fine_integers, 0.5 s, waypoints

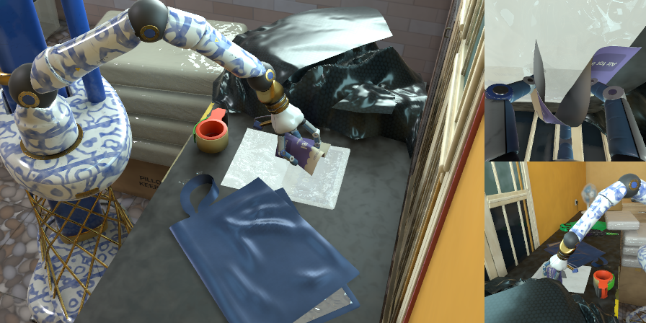R 313 619 26, 36 36 -86, -35 91 23, 53, tips 0 -47 146, 24 14 147, -25 15 146. Camera 1258 5 1071, -65 29 -70, 43 90 -2
31303,61887,2559,-4134,26446,4306,5309,0,-4675,14609,2419,1448,14669,-2458,1479,14629

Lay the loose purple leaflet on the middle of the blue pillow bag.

31204,61528,1997,-4077,26502,4353,3549,0,-2967,14649,2019,1154,14667,-2064,1158,14624
